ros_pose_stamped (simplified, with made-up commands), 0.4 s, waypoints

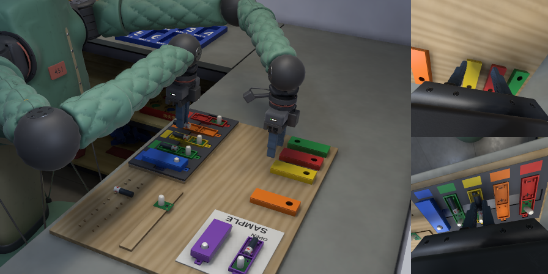R 576 -91 895, -1 0 -100, 12 99 0, 13. L 846 -119 892, -2 0 -100, 12 99 0, 55. Camera 1012 -1268 1579, -26 82 -50, 95 32 4
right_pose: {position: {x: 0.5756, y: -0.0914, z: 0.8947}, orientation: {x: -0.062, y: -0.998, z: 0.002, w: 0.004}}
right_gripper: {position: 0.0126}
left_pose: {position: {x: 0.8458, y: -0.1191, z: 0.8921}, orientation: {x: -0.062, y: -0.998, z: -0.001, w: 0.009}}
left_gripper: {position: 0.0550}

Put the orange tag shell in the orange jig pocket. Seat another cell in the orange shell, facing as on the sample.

right_pose: {position: {x: 0.5836, y: -0.0350, z: 0.8785}, orientation: {x: -0.062, y: -0.998, z: -0.001, w: 0.003}}
right_gripper: {position: 0.0077}
left_pose: {position: {x: 0.9024, y: -0.1385, z: 0.8791}, orientation: {x: -0.062, y: -0.998, z: -0.001, w: 0.004}}
